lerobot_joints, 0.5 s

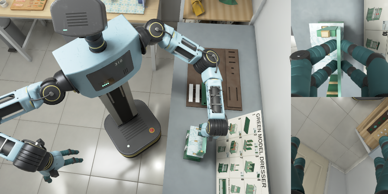R joints 46 103 -26 132 -70 99 125, 315 -356 438, 0 0 -100, 0 100 0, 112, tips 19 -66 131, 19 66 131, -19 66 131, -19 -66 131. L joints 56 38 -62 82 63 -102 -100, 500 247 215, -14 11 -98, 73 68 -2, 0, tips 19 7 131, 19 -9 131, -19 -8 131, -19 8 131. Torso joints 864. Base. Camera 605 -94 1261, -38 17 -91, 55 83 -7
{"right_j1.pos": 45.7, "right_j2.pos": 102.9, "right_j3.pos": -26.5, "right_j4.pos": 131.5, "right_j5.pos": -69.9, "right_j6.pos": 98.5, "right_j7.pos": 125.3, "right_grip.pos": 100, "right_thumb_x.pos": 18.6, "right_thumb_y.pos": -65.9, "right_thumb_z.pos": 131.2, "right_index_x.pos": 18.6, "right_index_y.pos": 65.7, "right_index_z.pos": 131.2, "right_middle_x.pos": -18.6, "right_middle_y.pos": 65.7, "right_middle_z.pos": 131.2, "right_ring_x.pos": -18.6, "right_ring_y.pos": -65.7, "right_ring_z.pos": 131.2, "left_j1.pos": 56.4, "left_j2.pos": 38.2, "left_j3.pos": -61.7, "left_j4.pos": 82.1, "left_j5.pos": 63.1, "left_j6.pos": -101.8, "left_j7.pos": -100.0, "left_grip.pos": 0, "left_thumb_x.pos": 18.6, "left_thumb_y.pos": 6.7, "left_thumb_z.pos": 130.7, "left_index_x.pos": 18.6, "left_index_y.pos": -9.0, "left_index_z.pos": 131.0, "left_middle_x.pos": -18.6, "left_middle_y.pos": -8.1, "left_middle_z.pos": 131.0, "left_ring_x.pos": -18.6, "left_ring_y.pos": 7.9, "left_ring_z.pos": 131.0, "t1.pos": 863.8, "forward.pos": 0.0, "left.pos": 0.0, "turn_left.pos": 0.0}

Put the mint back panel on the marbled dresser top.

{"right_j1.pos": 45.7, "right_j2.pos": 103.0, "right_j3.pos": -26.5, "right_j4.pos": 131.6, "right_j5.pos": -69.8, "right_j6.pos": 98.5, "right_j7.pos": 125.3, "right_grip.pos": 100, "right_thumb_x.pos": 18.6, "right_thumb_y.pos": -65.8, "right_thumb_z.pos": 131.2, "right_index_x.pos": 18.6, "right_index_y.pos": 65.7, "right_index_z.pos": 131.2, "right_middle_x.pos": -18.6, "right_middle_y.pos": 65.7, "right_middle_z.pos": 131.2, "right_ring_x.pos": -18.6, "right_ring_y.pos": -65.7, "right_ring_z.pos": 131.2, "left_j1.pos": 56.3, "left_j2.pos": 38.3, "left_j3.pos": -61.8, "left_j4.pos": 82.2, "left_j5.pos": 63.1, "left_j6.pos": -101.7, "left_j7.pos": -99.9, "left_grip.pos": 16, "left_thumb_x.pos": 18.5, "left_thumb_y.pos": 16.4, "left_thumb_z.pos": 130.9, "left_index_x.pos": 18.6, "left_index_y.pos": -17.0, "left_index_z.pos": 131.2, "left_middle_x.pos": -18.6, "left_middle_y.pos": -17.0, "left_middle_z.pos": 131.2, "left_ring_x.pos": -18.6, "left_ring_y.pos": 17.5, "left_ring_z.pos": 131.2, "t1.pos": 863.8, "forward.pos": 0.1, "left.pos": 0.0, "turn_left.pos": 0.0}
